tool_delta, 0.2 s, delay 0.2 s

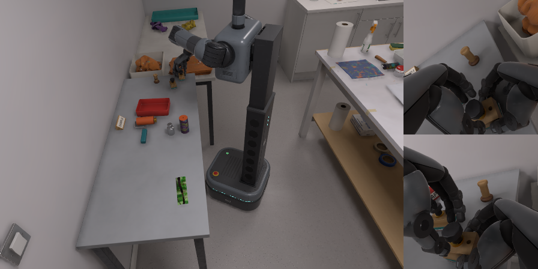R -215 964 1645, 15 57 -81, -98 0 -19, 34, tips 17 17 124, 25 67 125, 6 67 124, -14 43 56. L -207 923 1627, 1 100 0, 94 -1 33, 42, tips 17 -17 123, 26 -75 125, 6 -76 125, -13 -41 66. Base. Camera 1873, -4 69 72, 100 6 0

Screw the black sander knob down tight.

R497500502500500500485t501531492i499484495m500487495r500500500 L501500501500500503490t500495500i500505500m500506500r500500500 B500500500
